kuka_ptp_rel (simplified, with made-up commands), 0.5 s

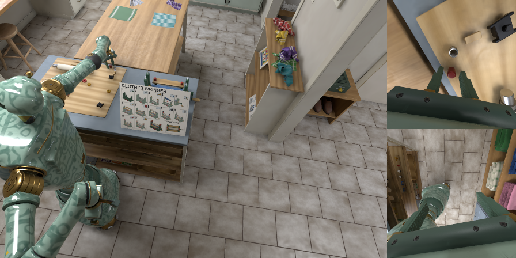R joints 125 76 -92 128 160 -133 103, 341 -331 273, 0 0 -100, 0 -100 0, 110. L joints 85 56 115 36 -72 -90 -118, 221 798 27, -1 0 -100, -78 -63 0, 36. Torso joints 329. Base. Camera 607 -566 1219, 13 53 -84, 99 -11 9

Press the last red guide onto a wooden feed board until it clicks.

L: PTP_REL {A1 -0.02, A2 0.08, A3 0.01, A4 -0.26, A5 -0.04, A6 -0.09, A7 0.22}
L: GRIP(0.0)
